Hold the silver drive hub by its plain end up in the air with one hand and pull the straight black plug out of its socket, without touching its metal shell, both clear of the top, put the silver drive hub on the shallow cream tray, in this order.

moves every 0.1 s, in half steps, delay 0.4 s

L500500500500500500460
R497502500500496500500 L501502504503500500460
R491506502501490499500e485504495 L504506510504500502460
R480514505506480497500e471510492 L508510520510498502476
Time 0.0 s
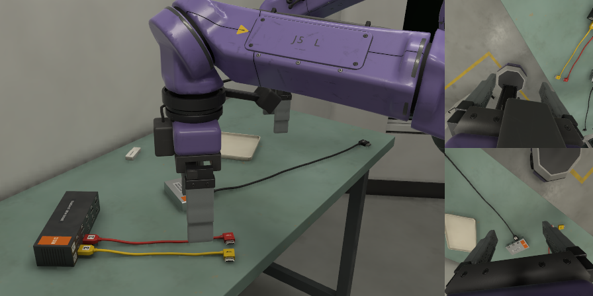C526 R531603488500600500513500401094e591515439 L494586373500600500487500599094e569543338

R470522509507468496500e454516485 L510516529514498503500
R461528511510460496500e444520483 L514522539520496504500
R457532512512454495500e444522489 L518526549524494505500
R453532513512450495500e449520501 L522530556528494507500
R453534513512448495500 L524532562531494507500
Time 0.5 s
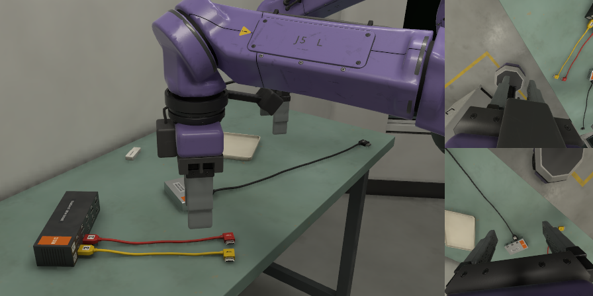C526 R529604488501600501519501402094e589516439 L494587375499600503487497599040e569542337

R453532513512448495500 L524532565531494507500
R453534513512450495500 L524532565531494507500
R451534512512450495500 L523534566531494507500
R450534513512450495500 L524534565532494509500
R450534513512450495500 L523532563532494509500
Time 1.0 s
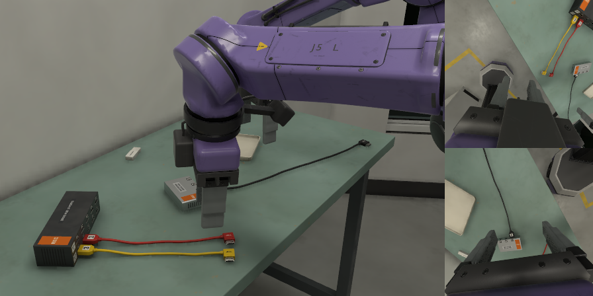C526 R521610491503600509549506413094e579520438 L498593385495598519484480597040e574536334

R450532513512450495500 L523532563532494509500
R450532513512450495500 L523530563534494507500
R450532513512448495500 L523532563532494506500
R450534513512448495500 L524532565532494506500
R450534513513448496500 L523532563531494507500
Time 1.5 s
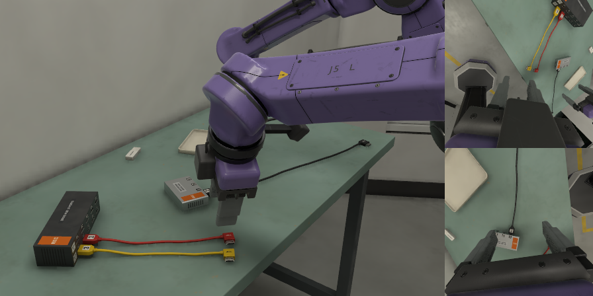C526 R511617494503598517575510435094e572523442 L502599398489591539482460590040e577532331

R451534512513450496500 L523530563532494509500
R450534513513450496500 L523532563532494509500
R449532512512450495500 L524530562532494509500
R449532512512450495500 L524530562531494507500
R449532512512448495500 L524530562531494507500
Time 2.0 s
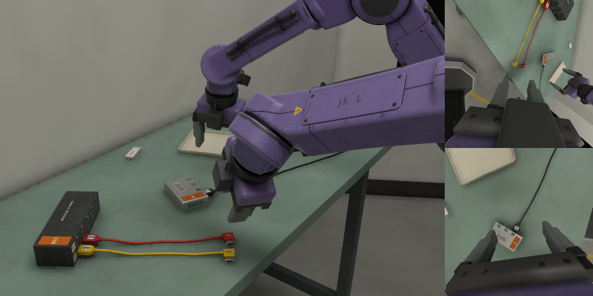C526 R501624496499597525593510466094e565528445 L507606410483581557480441578040e576532328

R449534512512448495500 L524530562531494507500
R449534512512448495500 L523530560531494507500
R449534512512450495500 L521528559531494507500
R450532511512450495500 L520526555531494507500
R450532511512452495500 L519522548527496505500
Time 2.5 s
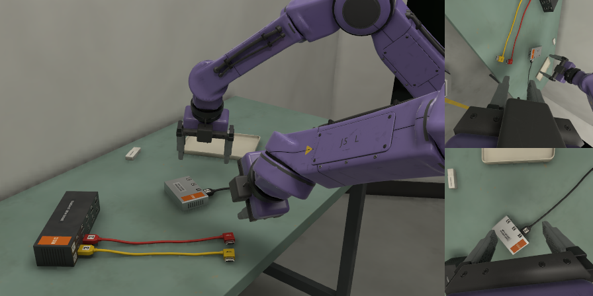C526 R491630499493595531600507500094e559533449 L511612423477566571481425563040e571537325

R457526509510458496500 L515518537522496504500
R466522507509466498500 L513514529517496504500
R478514506506476500500 L508510520511498503500
R486506502503486500500 L505504512
R496502501
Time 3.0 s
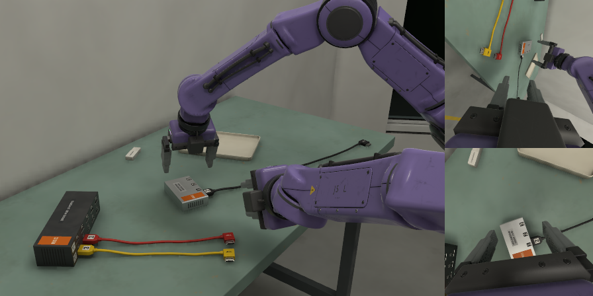C526 R481637501486593535594502534094e554540453 L515617434471550582483413547040e562550321

hold
hold
R499514501500500500494
R497530503
R494550505
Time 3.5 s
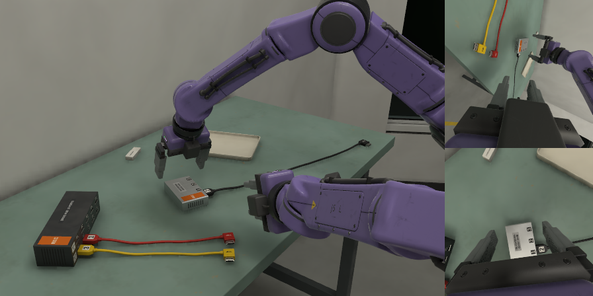C526 R477639502482592535589500546094e552543456 L516619437470544584484410541040e558558319

R493558507
R494554505
R496542504
R497524503
R500512500
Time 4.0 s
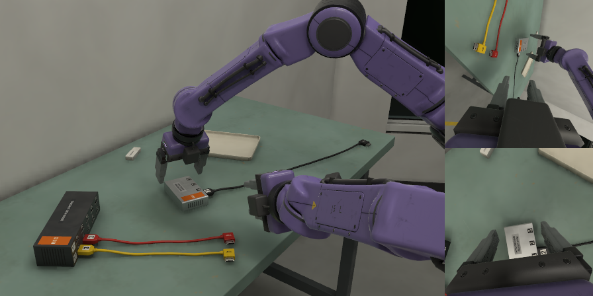C526 R477644502482592535589500546088e551545456 L516619437470544584484410541040e558558319

hold
hold
hold
R500500500500500500460
R500500500500500500460
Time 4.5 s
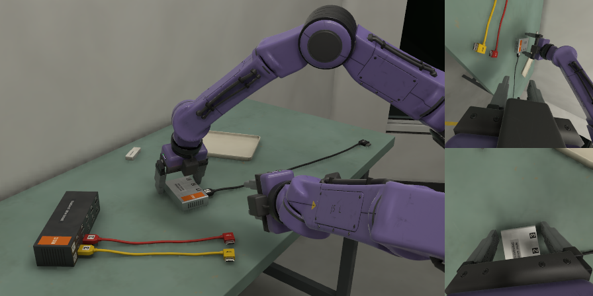C526 R476650503482592535589500546088e548550457 L516619437470544584484410541040e558558319

R500500500500500500460
R500500500500500500490
R501492499500500500490 L501502504503500500500
R503476494500500500490 L504506510506498500500
R514454482496502498500 L509510522511498503500
R529432460492504494500 L514516533517496504500
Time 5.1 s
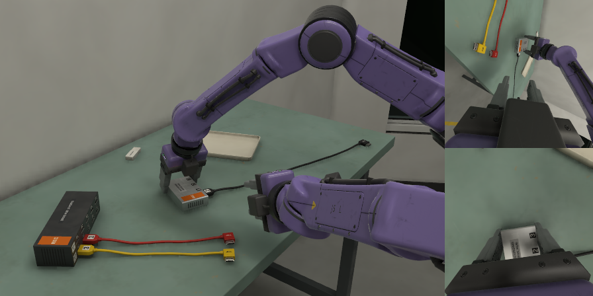C526 R476650503482592535589500546065e548550457 L516619437470544584484410541040e558558319

R547426436485508489500 L516522547522496507500
R565432411479510486500 L513528564527494505500
R574446397477510483500e552434477 L505530574524494505500
R580460392475510482500e549442477 L497530576520496504500
R574472400475510482500 L491524568
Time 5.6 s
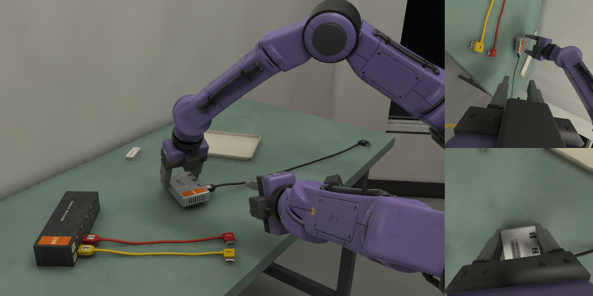C526 R477645501483592534589500545065e550546456 L517620440469540586484408537040e556563319

R562482416481508485500 L489518553
R544488441486506488500 L490510536
hold
L497502508
hold
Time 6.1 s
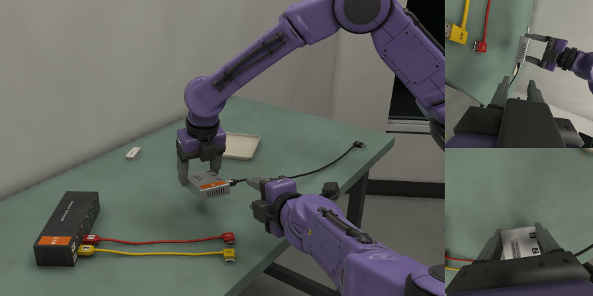C526 R491635483493597522592498540065e560533452 L518626453465527590486404523040e553584326

hold
R501498499
hold
hold
L495504513500500500494
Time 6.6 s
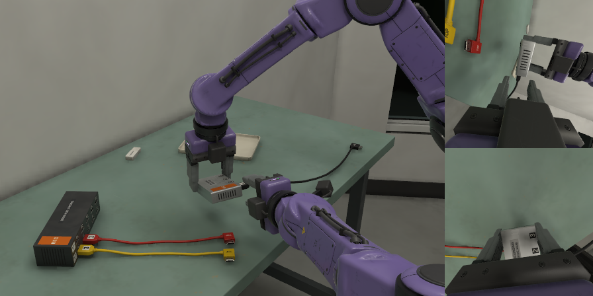C526 R496634476498599516593495538065e563530451 L517627458465526590486404522040e553587330

L490508528
L484512545
L481514553
L481514547
L486512538
L492506524
hold
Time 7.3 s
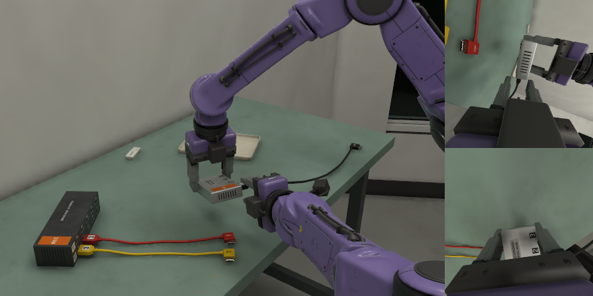C526 R496634475498599516593495538065e563530451 L515628461465526590486404522034e554589334

hold
hold
hold
L501500499500500500466
hold
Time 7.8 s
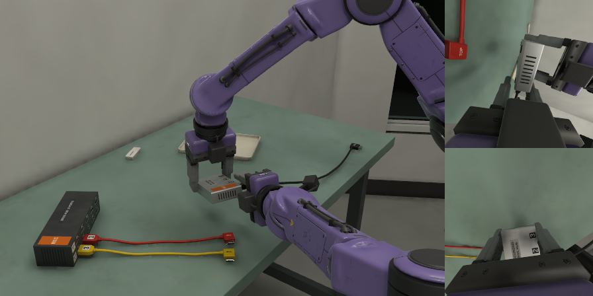C526 R496634475498599516593495538065e563530451 L512630468465526590486404522034e556592342

hold
hold
R499498499
R497498497 L504500502
R493498495 L508498503
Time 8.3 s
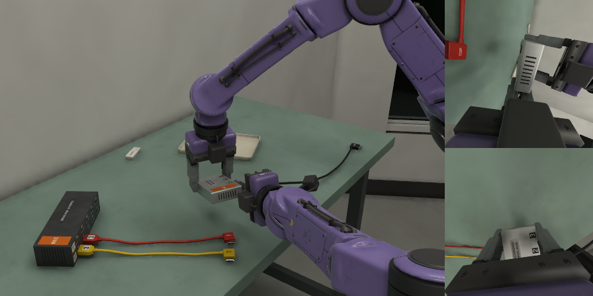C526 R496634475498599516593495537065e563530451 L512630469465526590486404522009e556592342

R489498494 L517498506
R485498492 L525498510500502500500
R479500492 L533498513
R478498491 L538498514
R479498492498506504500
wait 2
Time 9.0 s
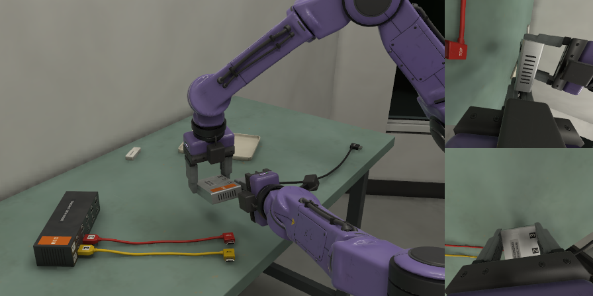C526 R495634475500599516592494540065e562531451 L512630469463526589486404522009e556592342

hold
hold
hold
hold
hold
Le500518492
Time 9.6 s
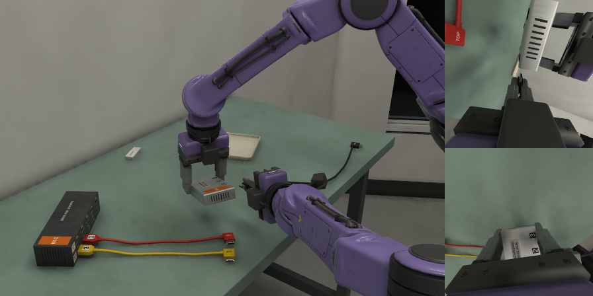C526 R493634474498599516593496537065e561532451 L517630470465526590486404522009e556591343

Le500530492
Le502542487
Le503542489
Le505544490
Le506544492
Le509550492
Le510550496
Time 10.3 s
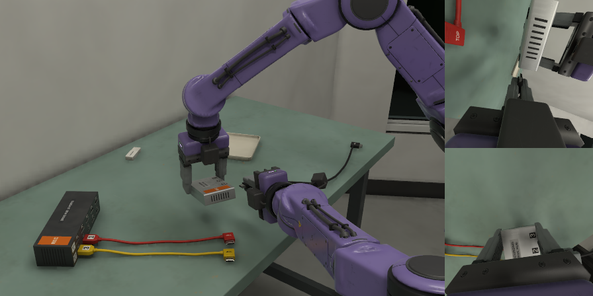C526 R493634474498599516593496537065e561532451 L517630470465526590486404523009e556594342

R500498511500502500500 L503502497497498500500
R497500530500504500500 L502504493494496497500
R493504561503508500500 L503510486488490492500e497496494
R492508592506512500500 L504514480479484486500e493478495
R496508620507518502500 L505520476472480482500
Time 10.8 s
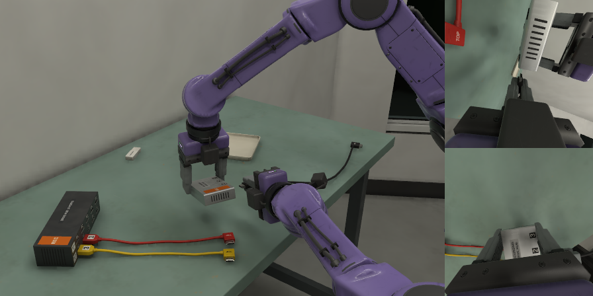C526 R493634474498599516593496537065e561532451 L517630470465526590486404523009e558603341

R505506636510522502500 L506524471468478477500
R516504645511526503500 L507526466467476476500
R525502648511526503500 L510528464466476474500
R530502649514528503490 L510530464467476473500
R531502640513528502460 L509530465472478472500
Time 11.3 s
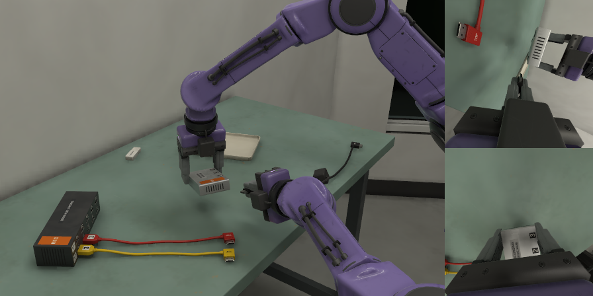C526 R491636488500598518595495530065e559535456 L517632467460538583477408531009e557603340

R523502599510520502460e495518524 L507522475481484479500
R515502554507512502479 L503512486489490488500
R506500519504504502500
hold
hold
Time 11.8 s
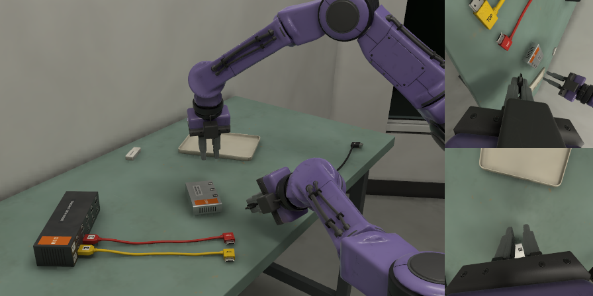C526 R496636517502597525599495512012e558540466 L519638461457561567456422544009e556593342

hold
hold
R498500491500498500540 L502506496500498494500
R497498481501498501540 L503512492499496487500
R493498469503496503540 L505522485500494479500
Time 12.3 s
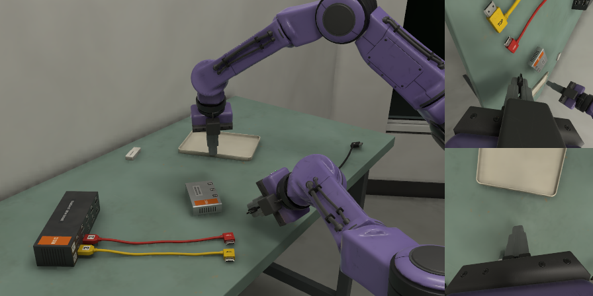C526 R497636521502596527599495509000e557541467 L519639459458565563452425545009e556592343

R491498457506494503540 L506530483501492472500
R486500443507492505540 L508532482501490469500
R483502431510490505518 L506532483500490470500
R482506424510488505500 L505526485501492475500
R484510423510488505500 L506524486500494479500
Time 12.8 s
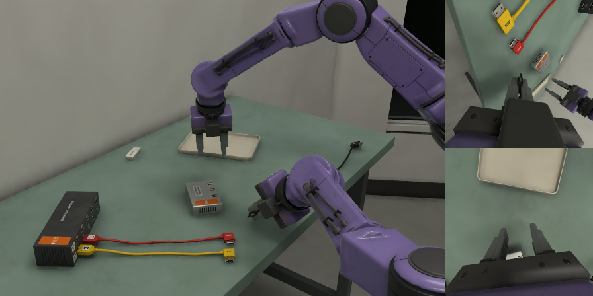C526 R496636518501596528599496510062e557541466 L520641458461568562446428544009e556592342

R485512430507490505500 L505518487501494483500
R487514439507492505500 L503514492501496486500
R489512453506494503500 L503512494500496489500
R492510464504494502500 L503510494499498490500
L502506496499498493500
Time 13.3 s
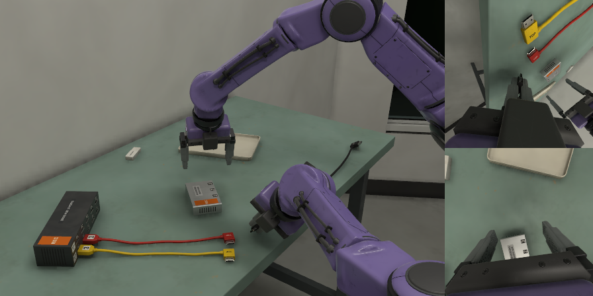C526 R493637505496594534598498517094e557538455 L521647455470574560432439540009e556596341

R498502489501498501500
hold
hold
hold
R497514500 L497496503500500500513
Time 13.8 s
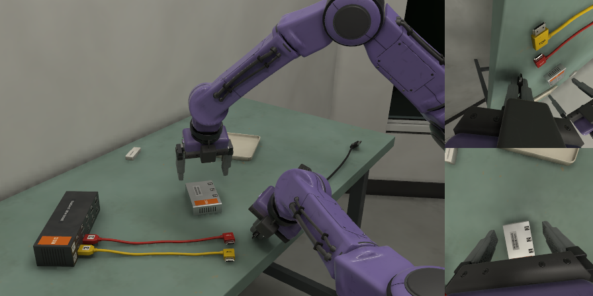C526 R491639497493593536598499521094e555537448 L521649454474576560427444539009e556597341

R492528500 L493494504
R489548502500498500500
R490558504 L494496503
R493554504
R497542503
